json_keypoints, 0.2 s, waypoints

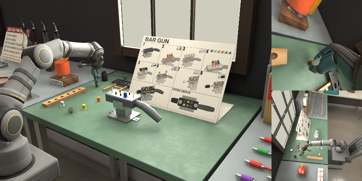R 637 179 807, 0 0 -100, 71 71 0, 13, tips 13 21 104, 12 56 106, 6 36 62. Base. Camera -268 -822 1284, 72 59 -37, 62 -78 -5
{"arm": {"points": [637.1, 178.4, 927.2, 625.3, 167.2, 807.2, 648.6, 190.4, 807.2], "thumb": [12.7, 20.6, 104.4], "index": [12.5, 55.6, 105.8], "middle": [5.6, 36.4, 62.1]}, "base": [0.0, 0.0, 0.000]}

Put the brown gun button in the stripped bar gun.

{"arm": {"points": [637.7, 178.9, 922.5, 628.3, 170.0, 802.5, 646.7, 188.4, 802.5], "thumb": [12.6, 23.7, 104.4], "index": [13.5, 48.6, 105.8], "middle": [5.5, 36.8, 61.8]}, "base": [0.2, -0.2, 0.000]}
